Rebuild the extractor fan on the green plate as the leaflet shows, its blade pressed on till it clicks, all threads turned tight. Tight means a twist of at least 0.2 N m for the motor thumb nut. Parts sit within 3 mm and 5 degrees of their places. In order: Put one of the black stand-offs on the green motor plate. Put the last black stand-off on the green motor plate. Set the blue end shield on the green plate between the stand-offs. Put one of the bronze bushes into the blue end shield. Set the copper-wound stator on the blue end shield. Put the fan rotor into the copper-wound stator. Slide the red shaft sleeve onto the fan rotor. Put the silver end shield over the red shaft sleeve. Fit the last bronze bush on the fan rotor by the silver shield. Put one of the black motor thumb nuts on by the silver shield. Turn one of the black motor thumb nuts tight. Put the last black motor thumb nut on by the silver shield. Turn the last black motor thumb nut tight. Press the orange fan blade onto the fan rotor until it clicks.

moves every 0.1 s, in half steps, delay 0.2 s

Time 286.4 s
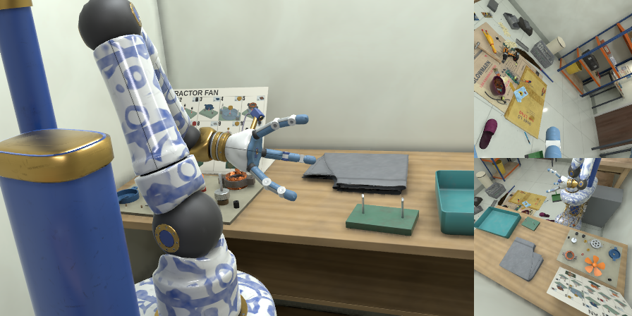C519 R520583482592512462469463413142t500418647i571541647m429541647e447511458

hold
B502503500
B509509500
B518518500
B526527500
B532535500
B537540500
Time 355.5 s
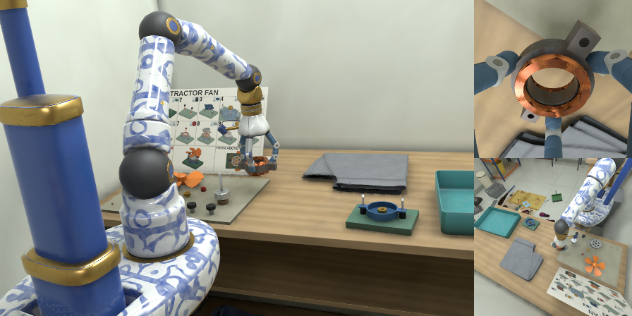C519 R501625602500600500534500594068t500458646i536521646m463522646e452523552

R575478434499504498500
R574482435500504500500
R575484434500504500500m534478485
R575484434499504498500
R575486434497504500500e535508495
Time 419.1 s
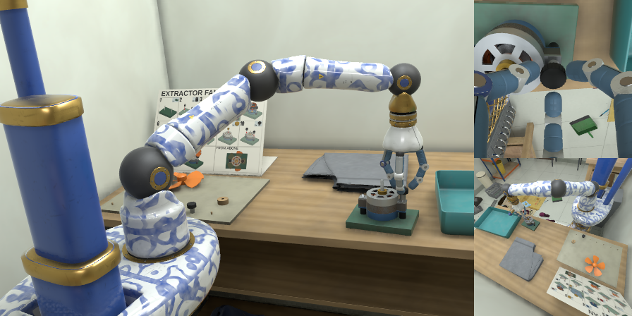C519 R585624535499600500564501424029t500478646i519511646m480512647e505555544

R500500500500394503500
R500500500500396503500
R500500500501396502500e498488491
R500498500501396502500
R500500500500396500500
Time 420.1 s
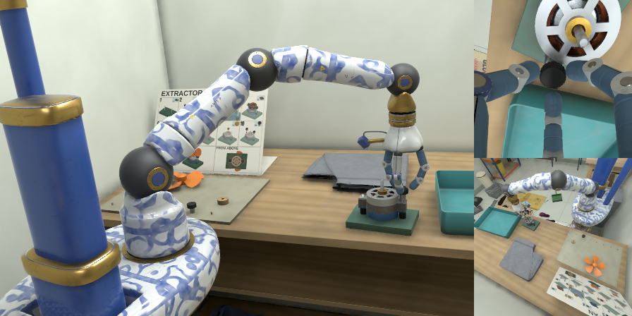C519 R585624535500600499545501589029t500478646i519511646m480512647e505547538

R500504500500488500500t500504500m504497500
R498498501500500500500i498499500m502499500
R500498500500512500500t500504498i496497497m505497497
R500500500500548500500t500507496i491494495m510494494
R500500500500584500500t500510495i487493493m513492492
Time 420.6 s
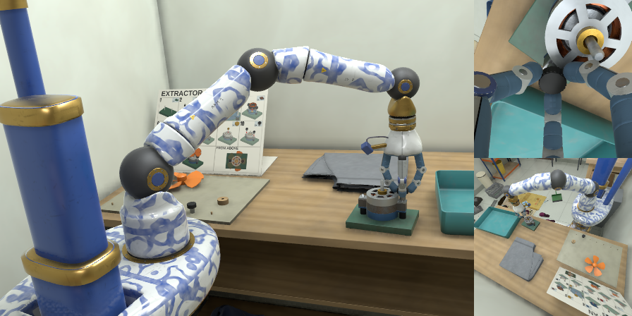C519 R585626535500600499531500595023t500480647i517510647m483510647e505547537

R498498501499598498500m512493494e498514520
R498498501499600498500m511493494
R500498500500600497500
R500498500500600497500i489494494
R498498501500602500500e500516513
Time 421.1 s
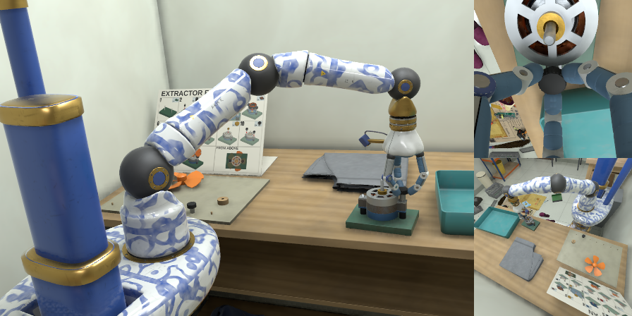C519 R585627535500600499590501543020t500481646i515509646m484509646e506550540

R498498501500602500500
R498498501500600497500
R500498500500600497500
R500498500500602500500e502516509
R500498500500602500500
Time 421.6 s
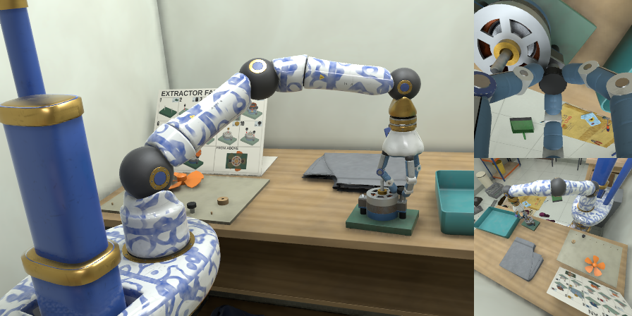C519 R585627534500600500586500449020t500482646i516509646m484509646e506554543

R498496501499602498500
R498496501499600498500e497514513
R500498500500600497500
R500496500500600497500t500506498i491495496m508493496
R500496500499600498500t500502499i497498499m503498499
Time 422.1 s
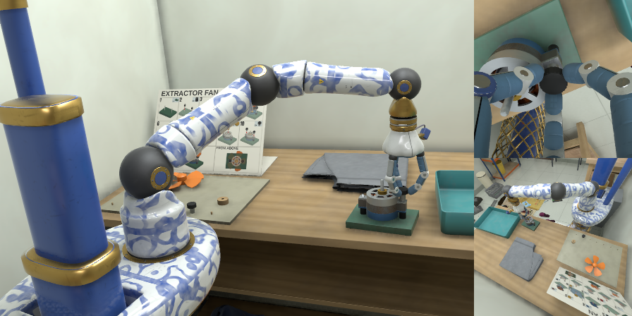C519 R585627535499600500507500400020t500482646i516509646m485510646e506558546

R500498500500594500500t500499500i500501500m499500500e499514508
R500498500500560500500t500499500i501501500m499501500
R500498500t500499500m499501500
hold
Ri500500499
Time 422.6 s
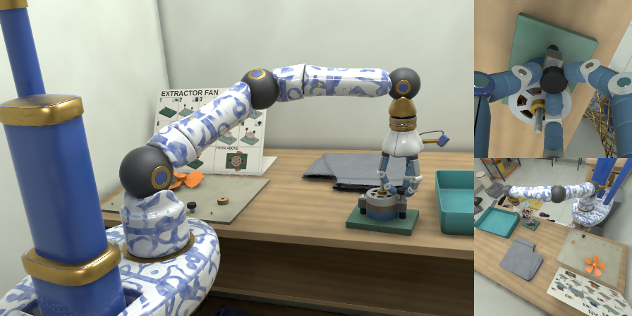C519 R585626535500600501437500422024t500480646i518510646m483511646e506561548

R500498500500498500500
R500490500500484500500
R500482500500466500500
R500488500500436500500
R500496500500408500500t500499500i501500501m499500500e501490494
R500498500501398502500t500498500i501501501m498500500
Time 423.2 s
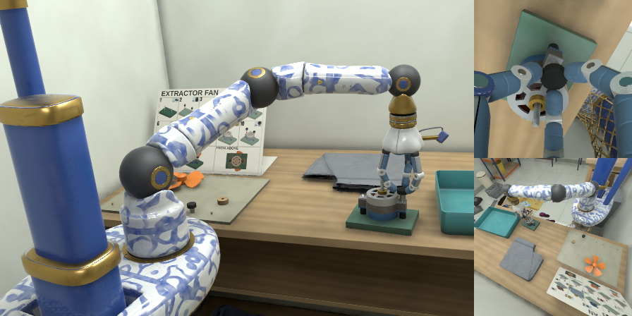C519 R585624535500600501448501415025t500480646i518510645m483511646e506559547

R500500500500396503500i501501501
R499500498498396501500
R500500500500396500500i501500500m499500500e498488494
R500500500501396502500
R500500500501396502500
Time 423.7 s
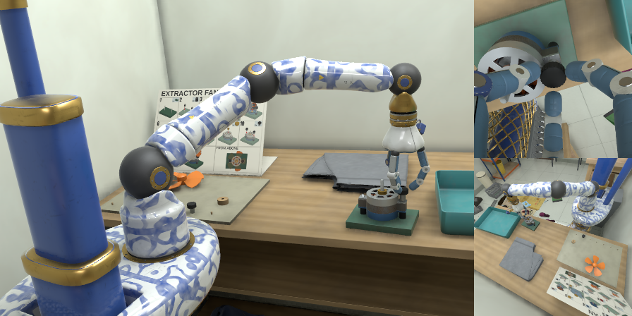C519 R585624535499600500539500408028t500478646i519511646m481511647e505555545

R500498500500394500500e499488493
R500498500498396501500
R500500500500396503500
R499500498501396502500
R500498500501396502500e498488491
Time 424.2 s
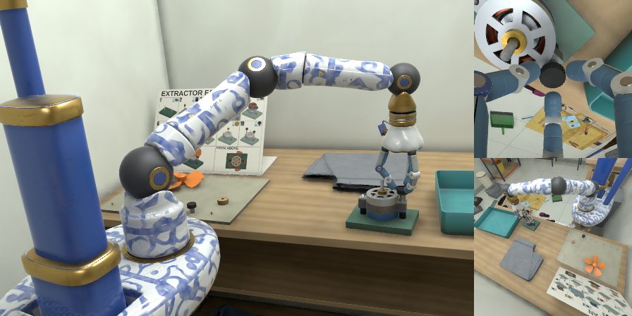C519 R585624535500600499599500484028t500478646i520511646m481511647e505552542

R500498500500396500500
R500502500498396501500
R499502498498402501500
R500508500501426502500
R498516501501452502500t500501500i498499500m502499500e502504499
